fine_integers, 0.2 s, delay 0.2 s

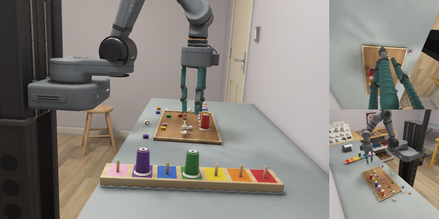R 478 -28 121, 1 -1 -100, -69 -73 0, 46. Base. Camera 430 -1025 335, -5 97 -22, 100 6 5
47765,-2788,12051,29143,-11578,151,4599,0,0,0

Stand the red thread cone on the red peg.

51427,6897,11639,30095,-9150,118,4602,0,0,0
